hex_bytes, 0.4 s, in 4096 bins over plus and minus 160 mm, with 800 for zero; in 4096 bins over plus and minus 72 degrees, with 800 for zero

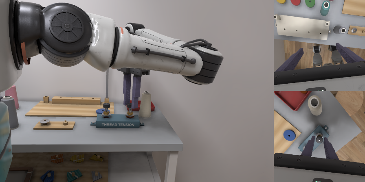R -9 230 730, 0 100 -1, 68 -1 -74, 35. L -520 109 557, 0 100 0, 93 0 38, 128. Base. Camera 316, 2 24 97, 100 -6 0

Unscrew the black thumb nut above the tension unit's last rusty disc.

8017FF7FB8007FADACBA0800800800800800800000800800800
